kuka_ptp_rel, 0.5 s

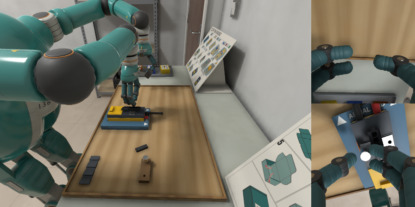R joints 103 30 -70 94 88 -92 -168, 439 41 92, 0 0 -100, -28 -96 0, 16, tips 0 -17 146, 12 16 146, -12 16 147. L joints 107 79 -86 112 -80 80 -126, 461 258 116, 0 0 -100, -100 0 0, 25, tips 0 21 129, 12 -20 131, -12 -20 130. Torso joints 437. Base. Camera 553 -517 430, -4 84 -54, 100 4 -2

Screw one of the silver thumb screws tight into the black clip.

R: PTP_REL {A1 -0.32, A2 -0.10, A3 -0.18, A4 -0.03, A5 -0.38, A6 0.21, A7 1.89}
R: GRIP(5.9)
R: SET_thumb({thumb_x 0.0, thumb_y 5.3, thumb_z 0.0})
R: SET_index({index_x 0.0, index_y -5.8, index_z 0.0})
R: SET_middle({middle_x 0.0, middle_y -5.6, middle_z -0.2})
L: GRIP(25.2)
